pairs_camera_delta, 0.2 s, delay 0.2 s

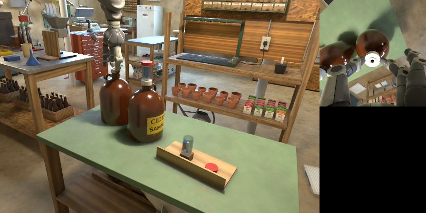R -211 -188 1029, -4 91 41, -44 -38 81, 38, tips 0 -33 175, 30 95 176, 0 29 177, -30 95 176. Base. Camera 538, 4 -91 -41

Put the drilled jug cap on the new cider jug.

position x=-1 y=+1 z=+3 rotation rx=-2.2 ry=+46.4 rz=+21.0 grip=-15 thumb thumb_x=+0 thumb_y=+12 thumb_z=-3 index index_x=+0 index_y=+0 index_z=+0 middle middle_x=+0 middle_y=-17 middle_z=-5 ring ring_x=+0 ring_y=+0 ring_z=+0 | base forward=+0 left=+0 turn_left=+0.0
